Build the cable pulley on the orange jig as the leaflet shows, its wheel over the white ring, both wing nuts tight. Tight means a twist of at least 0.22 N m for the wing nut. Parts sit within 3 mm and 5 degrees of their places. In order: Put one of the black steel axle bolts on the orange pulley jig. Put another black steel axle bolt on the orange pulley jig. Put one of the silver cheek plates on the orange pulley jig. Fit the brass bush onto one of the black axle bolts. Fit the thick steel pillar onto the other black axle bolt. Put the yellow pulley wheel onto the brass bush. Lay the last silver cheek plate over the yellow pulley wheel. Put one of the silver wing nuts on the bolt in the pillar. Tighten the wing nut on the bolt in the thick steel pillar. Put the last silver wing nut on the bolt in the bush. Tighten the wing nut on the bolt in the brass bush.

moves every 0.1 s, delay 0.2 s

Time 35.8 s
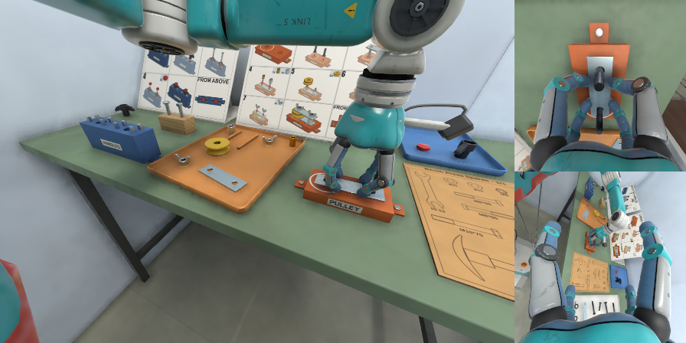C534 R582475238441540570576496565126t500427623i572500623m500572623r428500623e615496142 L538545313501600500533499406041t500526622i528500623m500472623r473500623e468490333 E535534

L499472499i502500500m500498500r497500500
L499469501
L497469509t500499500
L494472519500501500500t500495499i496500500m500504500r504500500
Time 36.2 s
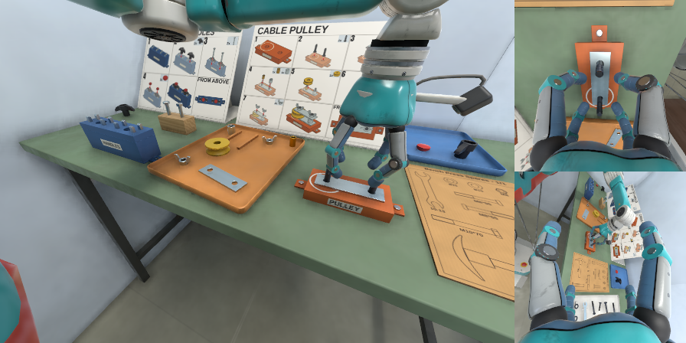C534 R582475238441540570576496565126t500427623i572500623m500572623r428500623e615497142 L538536313501600500533499406055t500534623i534500623m500466623r466500623e468486333 E535534

L489482532t500487499i489500500m500512500r511500500
L486491542t500488500i489500500m500512500r511500500
L484497547500501501500t500489500i488500500m500512500r512500500
L484499548t500496500i495500500m500505500r505500500
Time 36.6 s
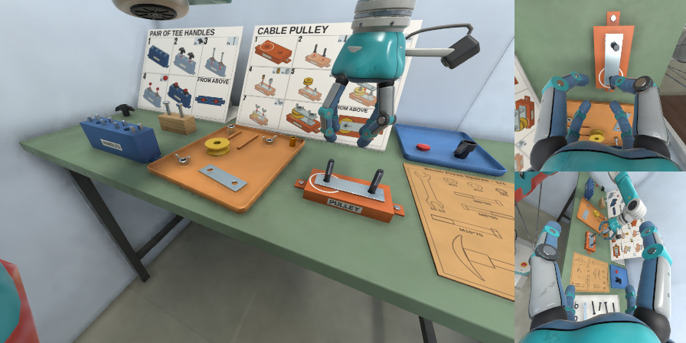C534 R582475238441540570576496565126t500427623i572500623m500572623r428500623e615497142 L535527324501600500532499405040t500526623i528500623m500472623r472500623e464479336 E535534

L484499547t500497500i495500500m500504500r505500500
L484499547501501500500t500497499i496500498m500505498r504500498
L484502546t500491497i488500495m500513495r512500495
L486506543t500498499i497500499m500504499r503500499
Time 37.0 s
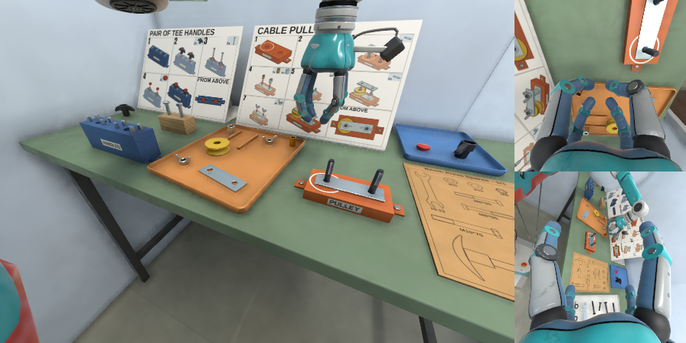C534 R582475238441540570576496565126t500427623i572500623m500572623r428500623e615497142 L528527344501600500531499405025t500519623i520500623m500480623r480500623e456477339 E535534

L490517530t500495498i492500497m500508497r508500497
L494526516500501501500t500505502i505500503m500494503r495500503
L497526506
L499520502501500500500
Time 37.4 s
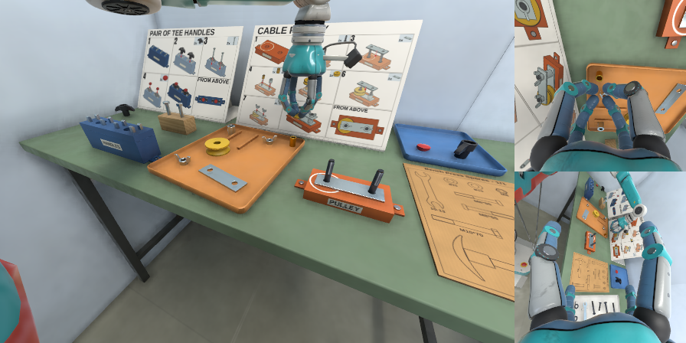C534 R582475238441540570576496565126t500427623i572500623m500572623r428500623e615496142 L523533360500600500530500405011t500513621i512500620m500489620r488500620e454478339 E535534

L500512499
L500505499
Lm500499500
hold
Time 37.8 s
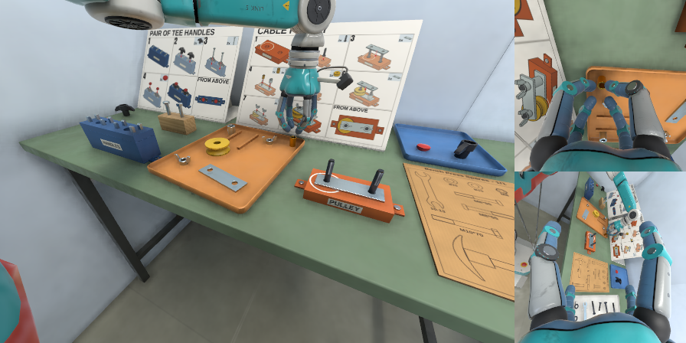C534 R582475238441540570576496565126t500427623i572500623m500572623r428500623e615497142 L523540361500600500530500405022t500518623i518500623m500482623r482500623e454482339 E535534

hold
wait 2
L499507498
L498514497t500496500i496500500m500505500r504500500
L498515497t500495500i495500500r505500500
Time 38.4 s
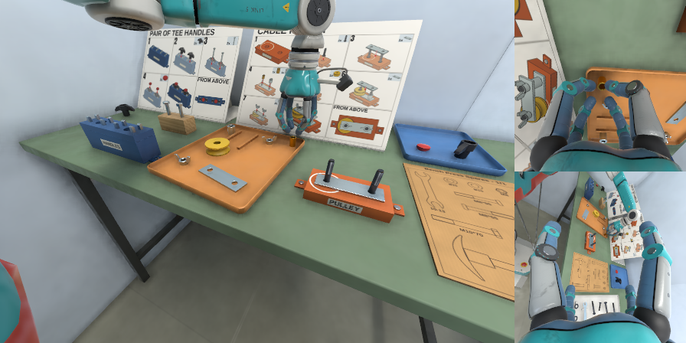C534 R582475238441540570576496565126t500427623i572500623m500572623r428500623e615497142 L523541361500600501530500405023t500518623i518500623m500482623r482500623e454482339 E535534

L500509499t500495500i495500500m500506500r505500500
L500505499t500495500i495500500m500506500r505500500
Lt500495500i495500500m500506500r505500500
Lt500499499i498500499m500503498r502500499
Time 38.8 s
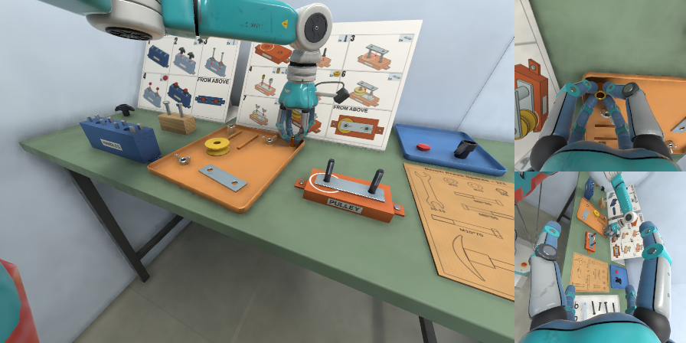C534 R582475238441540570576496565126t500427623i572500623m500572623r428500623e615497142 L523547361500600500530500405014t500514623i514500623m500486624r486500623e454485338 E535534

L499499500t500496497i493500496m500509495r507500496
Lt500492495i488500493m500514492r512500493
Lt500490495i486500492m500515492r514500492
L499497499m500514492r513500493
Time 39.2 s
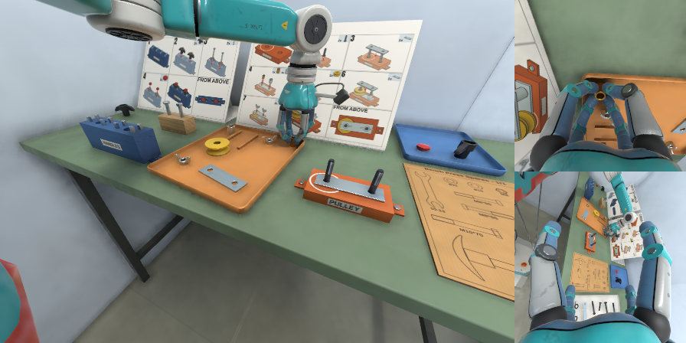C534 R582475238441540570576496565126t500427623i572500623m500572623r428500623e615497142 L523547361500600500530500405011t500513623i512500623m500488624r487500623e454486338 E535534

L500488500i487500493
L500478500
L500472499
L500470499
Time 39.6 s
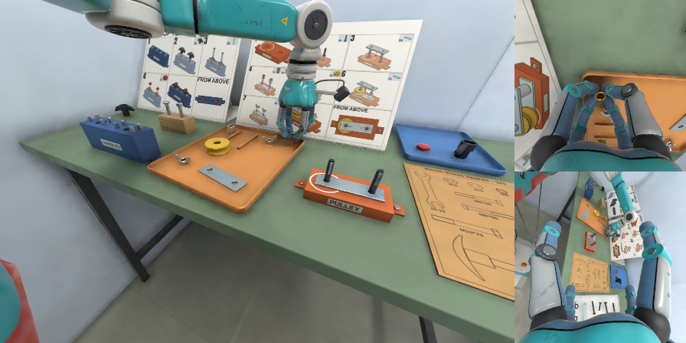C534 R582475238441540570576497565126t500427623i572500623m500572623r428500623e615497142 L523544361500600500530500405010t500512623i512500623m500488623r488500623e454485338 E535534

L500470499499499500500
L500469497499498500500
L502470488500496500500
L504473475500494500500e499493501
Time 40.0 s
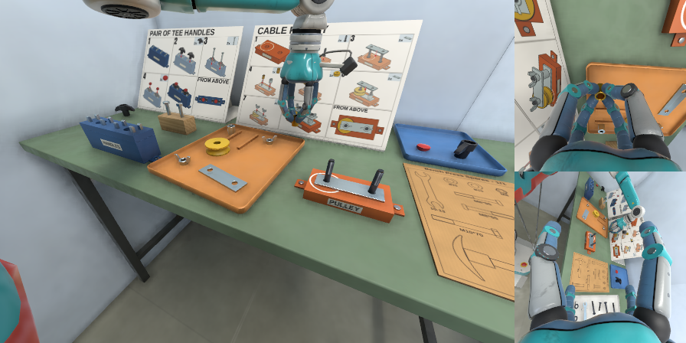C534 R582475238441540570576496565126t500427623i572500623m500572623r428500623e615496142 L523532360500600500531500405010t500512623i512500623m500488623r488500623e453479339 E535534

L506482460500493500500
L508492450500493500500
L509496445500492500500
L509497445500492500500
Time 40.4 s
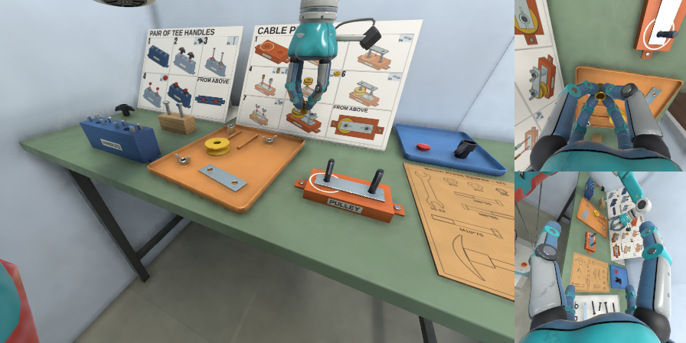C534 R582475238441540570576497565126t500427623i572500623m500572623r428500623e615497142 L525523347500600500539500408010t500512623i512500623m500488623r488500623e453475340 E535534

L509499446500493500500
L508502451500493500500
L506508467500494499500
L503512483
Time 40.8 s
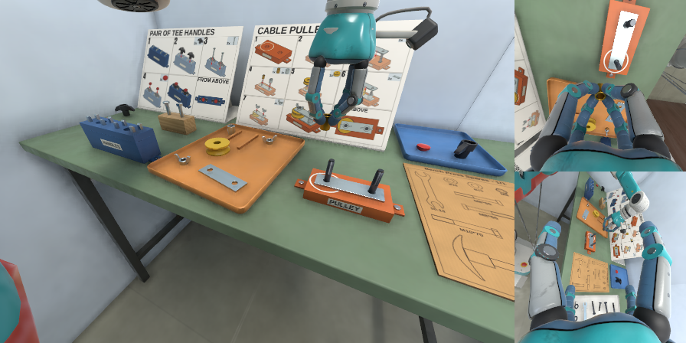C534 R582475238441540570576496565126t500427623i572500623m500572623r428500623e615496142 L529523324500600501549500413010t500512623i512500623m500488623r488500623e457477339 E535534

L500511493499498500500
L500507496
hold
L500500499
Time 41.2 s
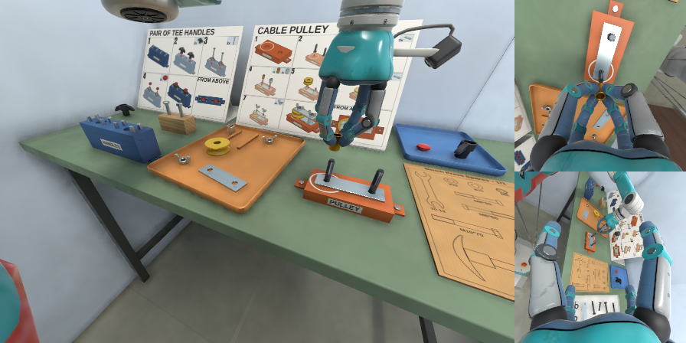C534 R582475238441540570576496565126t500427623i572500623m500572623r428500623e615496142 L530528317501600500554500416010t500512623i512500623m500488623r488500623e460480337 E535534

hold
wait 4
L500502500
L500506500
L499507499
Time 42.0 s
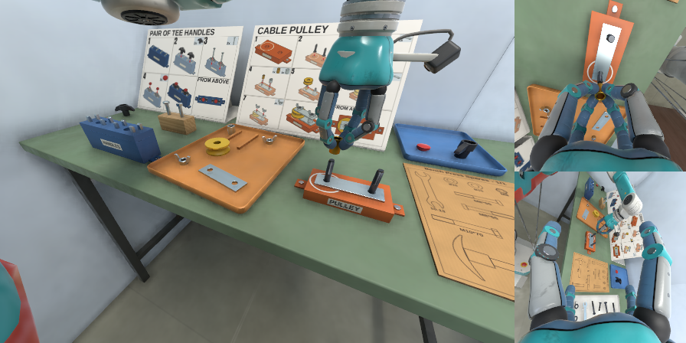C534 R582475238441540570576496565126t500427623i572500623m500572623r428500623e615496142 L530528317501600500553500415010t500512623i512500623m500488623r488500623e460481337 E535534

L499506499
L500505500
L500504500
L500503499
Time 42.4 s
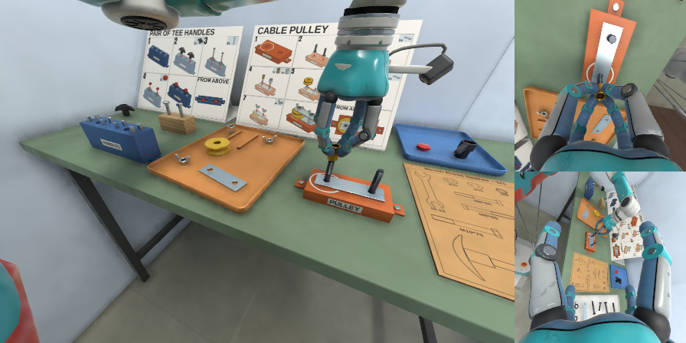C534 R582475238441540570576496565126t500427623i572500623m500572623r428500623e615496142 L530532317501600500553500415010t500512623i512500623m500488623r488500623e460482337 E535534

L499502499
hold
hold
L500499500
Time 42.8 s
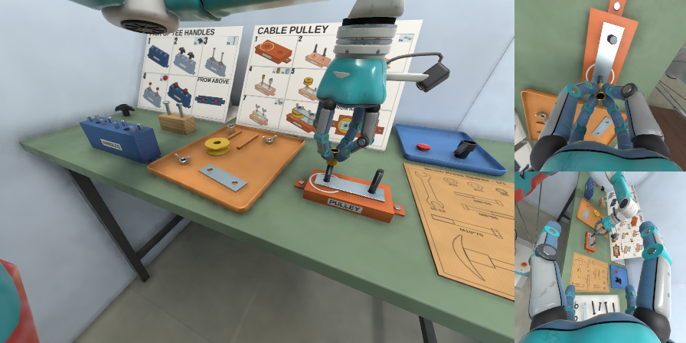C534 R582475238441540570576496565126t500427623i572500623m500572623r428500623e615496142 L530534317501600500553500416010t500512623i512500623m500488623r488500623e460483337 E535534

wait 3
L500504499
L500510499
L499514500
L500514500
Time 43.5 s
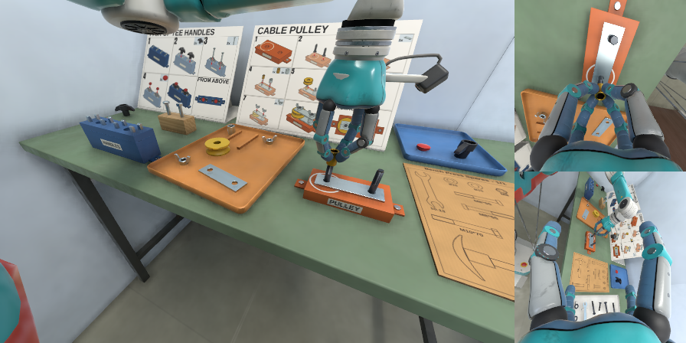C534 R582475238441540570576496565126t500427623i572500623m500572623r428500623e615496142 L530534317501600500553500416010t500512623i512500623m500488623r488500623e460484337 E535534

L500511499
L500508499
L500504500500500500500
hold
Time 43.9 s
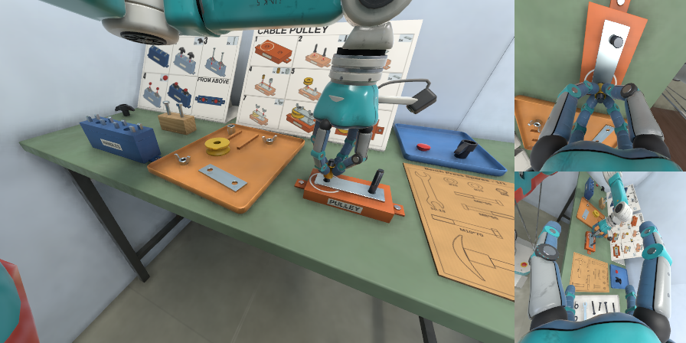C534 R582475238441540570576496565126t500427623i572500623m500572623r428500623e615496142 L530541317500600500554500416010t500512623i512500623m500488623r488500623e460487336 E535534

hold
L499499499t500493496i491501495m500510494r509501495
Lt500498499i497500499m500504499r503500499
Lt500501500i501500500m500499500r499500500
L500496500t500502500i502500500m500498500r498500500
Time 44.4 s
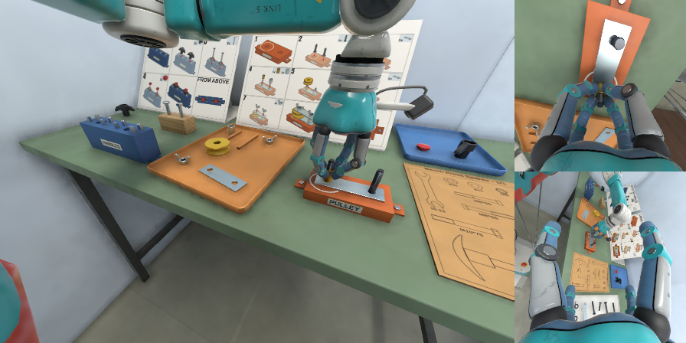C534 R582475238441540570576496565126t500427623i572500623m500572623r428500623e615496142 L530542317500600500554500416011t500512623i512500623m500488623r488500623e460488336 E535534

L500487500t500503500i503500500m500497500r497500500
L499476501500499500500t500504500i504500500m500496500r496500500
L497468504500495500500t500505500i505500500m500495500r495500500
L492467509500491500500t500503500r497500500
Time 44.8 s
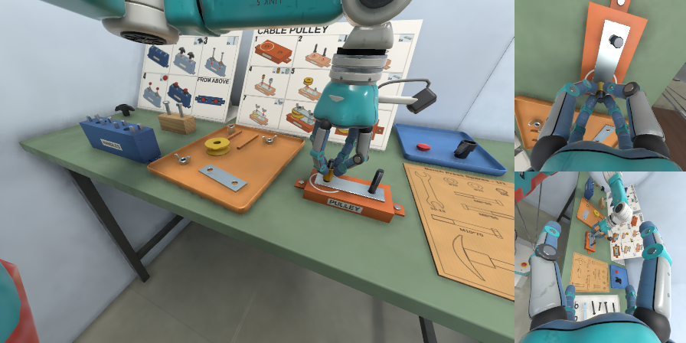C534 R582475238441540570576496565126t500427623i572500623m500572623r428500623e615496142 L530539317500600500554500416017t500515623i515500623m500485624r485500623e460487336 E535534

L482476522500487500500t500505500i505500500m500495500r495500500
L472487535500485501500i504500500
L466495542500484501500
L465498544500484500500
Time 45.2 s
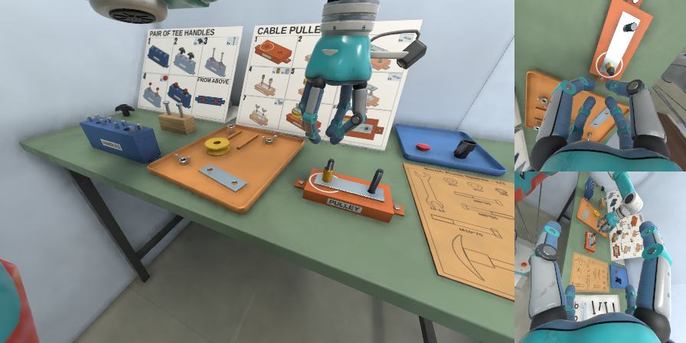C534 R582475238441540570576496565126t500427623i572500623m500572623r428500623e615496142 L525528324500600500566500425027t500521623i520500623m500480624r480500623e456480339 E535534

L465498544500484500500
L465499544500484500500
L465499543500483500500
L465498543500483500500
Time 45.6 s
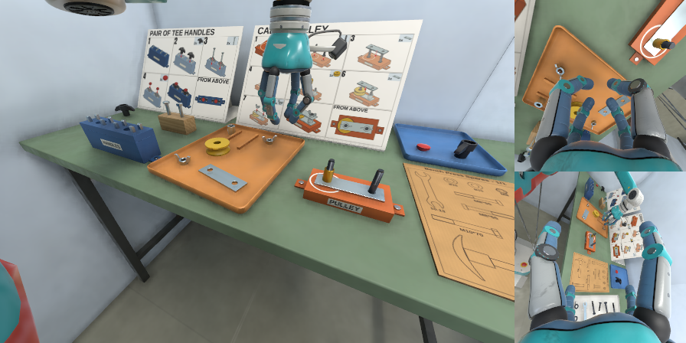C534 R582475238441540570576496565126t500427623i572500623m500572623r428500623e615497142 L510527344500600500582500443031t500522623i522500623m500478624r478500623e439478341 E535534

L465499543501484501500
L466499544501484501500
L466500544501484500500
L467503541500484500500
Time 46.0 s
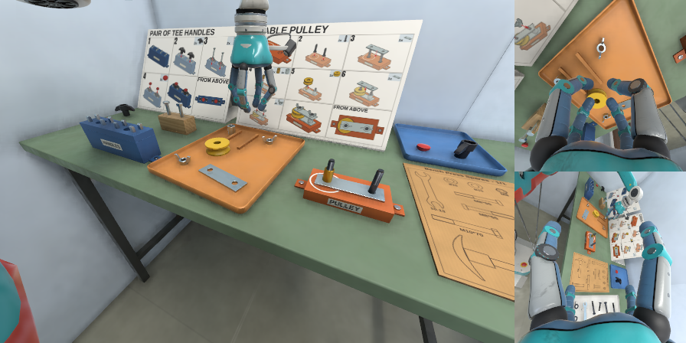C534 R582475238441540570576496565126t500427623i572500623m500572623r428500623e615496142 L495527363500600500594500465031t500522623i522500623m500478624r478500623e427476340 E535534

L474514531500485500500
L483525520501487500500
L492528509
L498522502501498500500
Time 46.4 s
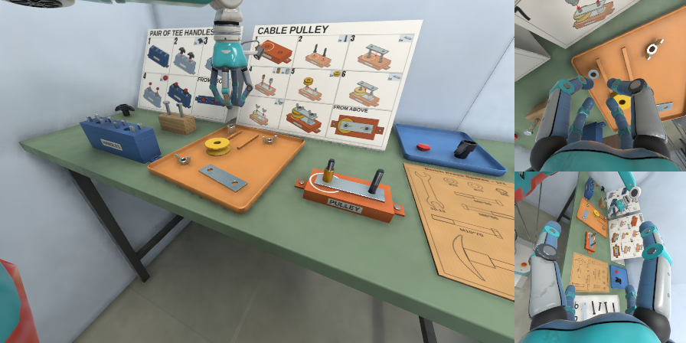C534 R582475238441540570576496565126t500427623i572500623m500572623r428500623e615496142 L483531379500600499599500487031t500522623i522500623m500478624r478500623e422476340 E535534

L500513500
L500506499
L500502499500500500500
hold
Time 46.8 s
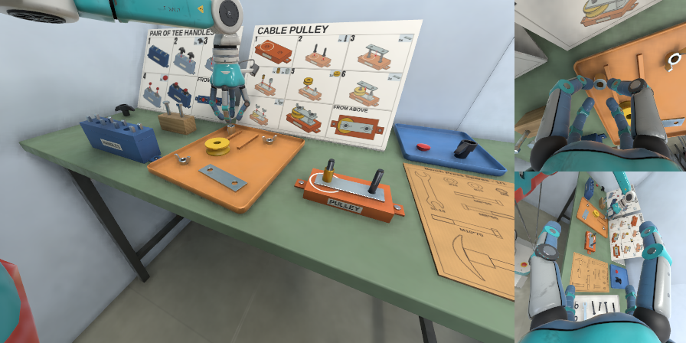C534 R582475238441540570576496565126t500427623i572500623m500572623r428500623e615496142 L482540380500600500600500491031t500522623i522500623m500478624r478500623e422480339 E535534

hold
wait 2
L499504500
L499510501
L499513500
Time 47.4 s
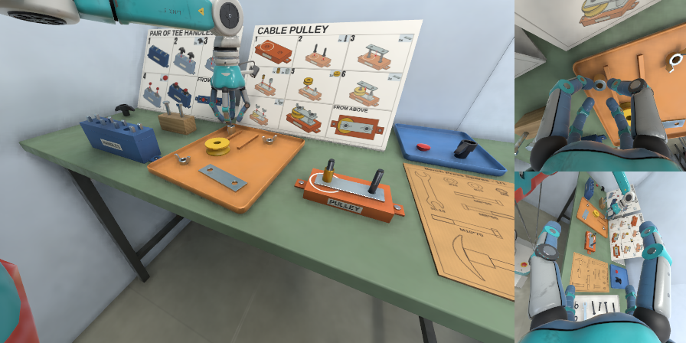C534 R582475238441540570576496565126t500427623i572500623m500572623r428500623e615496142 L482541380500600500600500492031t500522623i522500623m500478624r478500623e422481339 E535534

L500512500t500496500i496500500m500505500r504500500
L500509500t500495500i495500500m500506500r505500500
L500506499t500495500i495500500m500506500r505500500
Lt500495500i495500500m500507499r505500500
